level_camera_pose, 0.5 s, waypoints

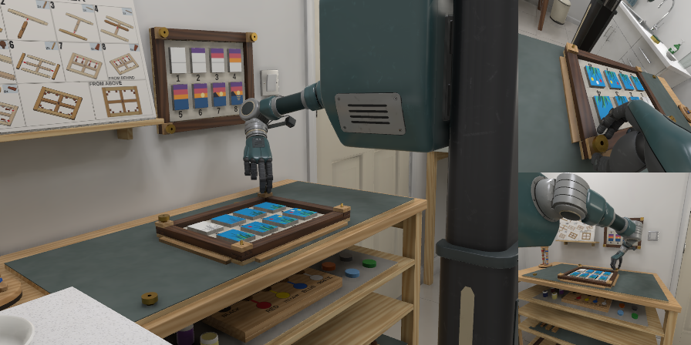R 4 292 1292, -1 100 -1, 7 -1 -100, 28, tips 15 25 124, 24 68 125, 6 68 125, -10 40 66, -21 39 59. Base. Camera 357, -1 19 98, 100 4 0
R501573573499600499507499400028t500500500i500500500m500500500r500500500l500500500 B500500500

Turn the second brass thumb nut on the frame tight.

R501573573500600501514501401025t500502500i500497500m500498500l500500499
